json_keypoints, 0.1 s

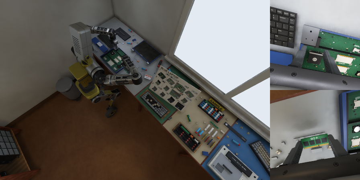R 340 -169 79, 0 0 -100, 0 100 0, 67. L 456 193 77, 0 0 -100, 0 -100 0, 45. Base. Camera -90 -823 1268, 26 32 -91, 74 -67 -2
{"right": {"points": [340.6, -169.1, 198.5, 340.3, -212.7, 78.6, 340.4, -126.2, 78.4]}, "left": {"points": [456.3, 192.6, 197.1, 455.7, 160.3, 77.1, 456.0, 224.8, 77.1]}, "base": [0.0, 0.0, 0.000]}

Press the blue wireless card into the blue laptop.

{"right": {"points": [340.7, -168.9, 198.6, 340.4, -207.5, 78.7, 340.5, -130.9, 78.5]}, "left": {"points": [511.7, 204.0, 198.0, 511.6, 171.8, 77.9, 511.9, 236.4, 78.0]}, "base": [-0.1, 0.0, 0.000]}
